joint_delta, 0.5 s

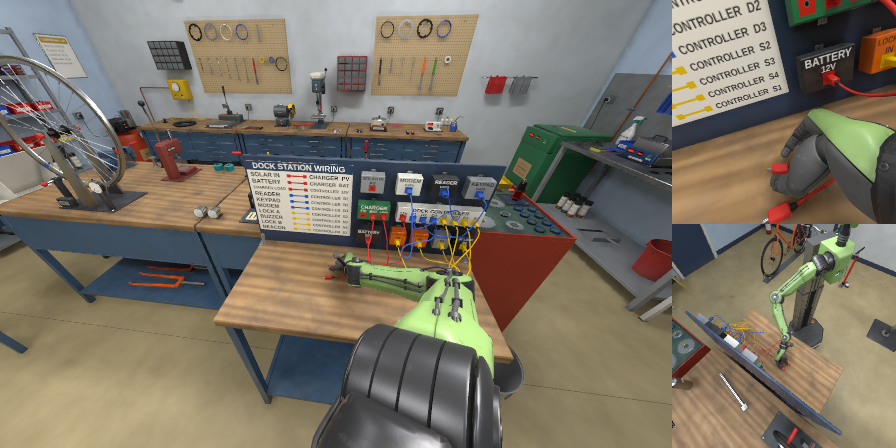R joints -21 59 80 -34 145, 424 -633 35, 72 0 -70, -5 -100 -5, 17, tips 15 25 124, 15 69 126, 6 44 74, -10 41 65. Torso joints 810. Base. Head -60 36. Camera 94 -76 702, 41 -70 -58, -86 -50 0

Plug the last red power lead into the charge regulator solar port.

R558451431537431501t500500500i500500500m500499500r500500500 B500500500
